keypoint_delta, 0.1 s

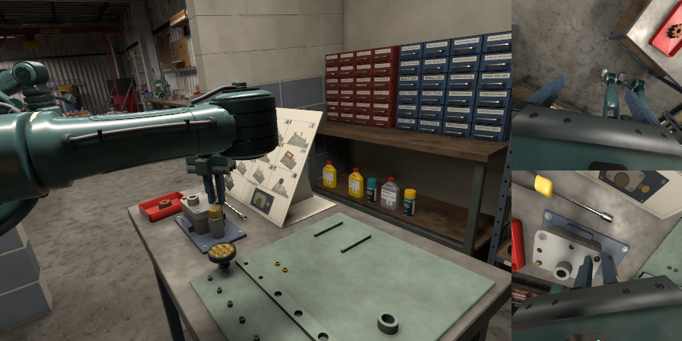R -128 295 672, 0 100 0, 93 0 -36, 17. L -586 162 815, 0 100 0, 82 0 -58, 110. Base. Camera 376, -3 33 94, 99 10 0

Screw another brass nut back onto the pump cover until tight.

R500500500498500485503500516 L500500500
